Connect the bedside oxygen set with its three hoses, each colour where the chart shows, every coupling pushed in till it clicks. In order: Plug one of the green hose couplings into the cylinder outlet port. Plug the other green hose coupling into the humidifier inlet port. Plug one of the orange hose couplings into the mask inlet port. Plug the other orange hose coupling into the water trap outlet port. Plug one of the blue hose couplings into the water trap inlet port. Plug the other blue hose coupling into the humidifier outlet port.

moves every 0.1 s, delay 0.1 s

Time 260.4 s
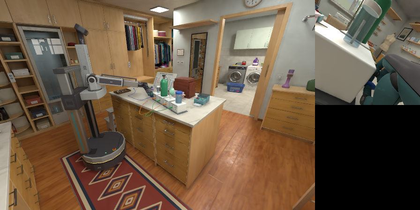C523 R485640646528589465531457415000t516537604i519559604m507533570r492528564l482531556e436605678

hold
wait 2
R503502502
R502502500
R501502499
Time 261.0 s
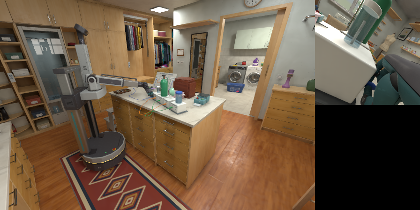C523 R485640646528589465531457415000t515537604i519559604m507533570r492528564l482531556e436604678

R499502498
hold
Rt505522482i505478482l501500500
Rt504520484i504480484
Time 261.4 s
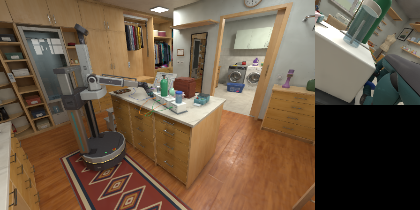C523 R484640646528589465532457416000t517537604i519559604m507533570r492528564l482531556e435604678

Rt504516488i504484488m500499499r500500498l501500499
Rt502512491i502487492
Rt502510492i502489493
Rt502509494i502490494r500500499
Rt501503498i500496498r500501500
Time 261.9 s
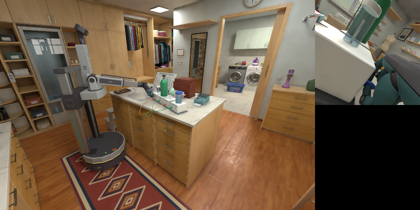C523 R484640646528589465532457416000t517536604i521559604m507532569r492528563l483531555e435604678

Rt499500500i498500500r500500501l500500501
Rt500499500
Rt500499500i499500500
Rt500499500i499500500
Rt500497501i499502500r500500499
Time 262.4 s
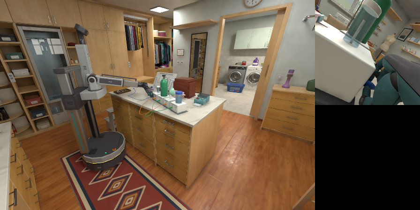C523 R484640646528589465532457416000t517534605i519561604m507532569r492528564l482531556e435604678

Rt500493499i499506500m500501506r500500503l500500504
Rt500490501i499509501m500500508r500499505l500500505
Rt501494500i499506500m500503513r499502509l500501510
Rt501498499i500502500m500504512r499501506l500501505
Rr500501504l500501508
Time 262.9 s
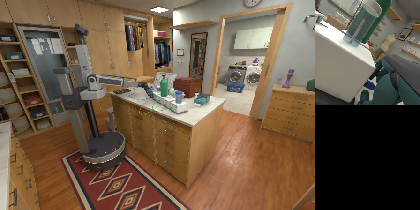C523 R484640646528589465532457416011t517526605i517569605m507533579r492529571l482531563e435604678

Rt500501499m500501503r500501503l500501506
Rm499501503r500501503l500500504
R500500500r500501503l500501502
R498494501r500501502l500501502
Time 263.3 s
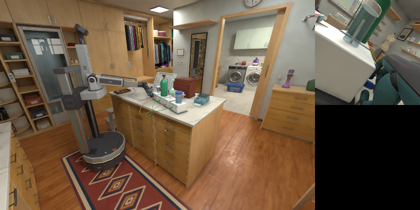C523 R484640646528589465532457416011t518526604i518569605m506536586r492530576l482531569e435604678

R496487503500499501500
R491483506501498501500
R486483510502496501500
R481488516504493501500l501500501
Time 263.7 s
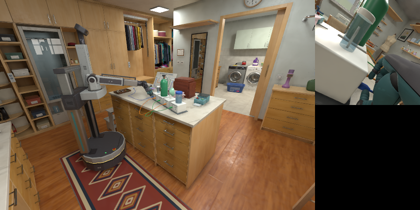C523 R481634648528590466534458416011t517527604i518569605m506536587r492531578l481532570e430597679

R478495521505490502500
R476499526506488502500
R476500530507487502500
R479501534507486503500
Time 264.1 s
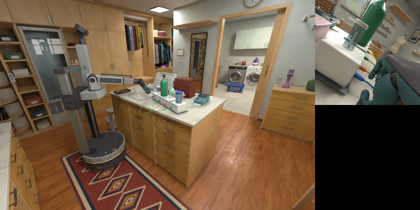C523 R472631660530593478548465419011t517527604i518569605m506536587r492531578l482532570e416592682

R482501536506486503500
R485501538505486503500
R486500539505487503500
R487500539505487503500
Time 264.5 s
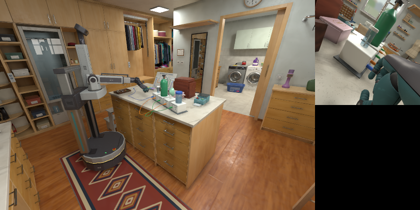C523 R464631677530595492565473429011t517527604i518569605m506536587r492531578l482532570e406589688

R486500540504487502500
R485500539504487502500
R484500539503486503500
R483500538503486503500
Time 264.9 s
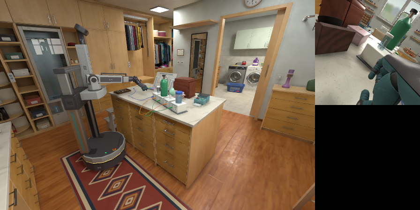C523 R458630695528596502578479442011t517527604i518569605m506536587r492531578l482532570e399587695

R482500538503487502500
R482501537503487502500
R481501537503486502500
R480500537503486502500
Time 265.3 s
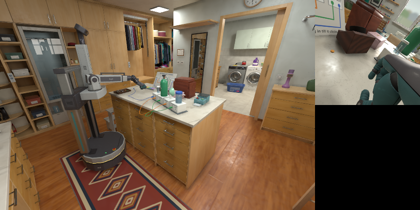C523 R450630713524597511589483458011t517527604i518569605m506536587r492531578l482532570e392586701

R480500536502487502500
R480501536502487502500
R479501537502486502500
R478500536502486503500
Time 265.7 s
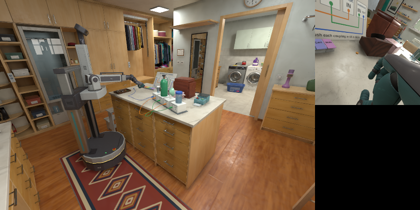C523 R441630730518597517596486476011t517527604i518569605m506536587r492531578l482532570e386585708

R478500536502487503500
R477501536503487503500
R477501535503487503500
R476501534503487503500
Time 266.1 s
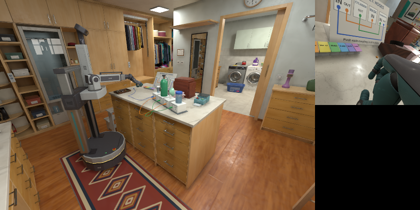C523 R431629746511597523599490496011t517527604i518569605m506536587r492531578l482532570e381584715

R475502534502487503500
R475503533502487504500
R474503532503486504500
R473504531503486504500
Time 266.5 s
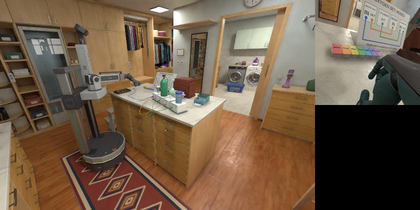C523 R420630762502596527599494515011t517527604i518569605m506536587r492531578l482532570e376584722

R474504530503487505500
R475505528502488505500
R478505524502489504500
R484504516502492503500
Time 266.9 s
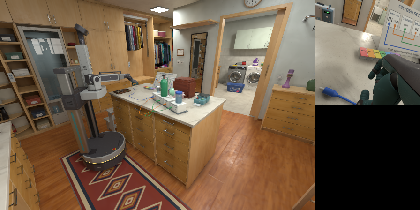C523 R408631776491595529594498533011t517527604i518569605m506536587r492531578l482532570e373585729

R491503509502496502500
R497502503501498502500
R500502500
hold
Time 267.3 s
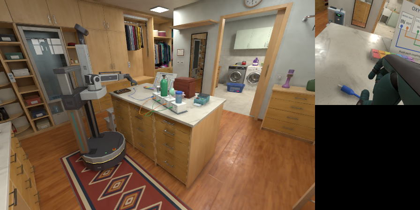C523 R404632780487595530592500539011t517527604i518569605m506536587r492531578l482532570e372585730

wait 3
R502501499
hold
R502500499
hold
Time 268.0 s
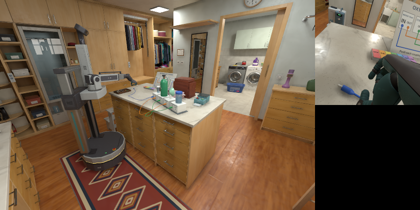C523 R404632780487595530592500539011t517527604i518569605m506536587r492531578l482532570e373585730

hold
hold
R498508504
R496515510
R494521514500501500500
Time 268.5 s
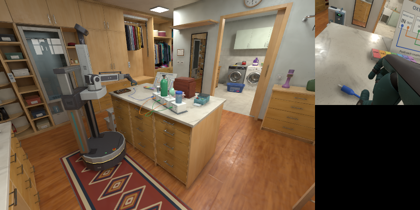C523 R403634781487595530592500539011t517527604i518569605m506536587r492531578l482532570e372587732

R493526515500502499500
R494526513
R496523509
R499519505
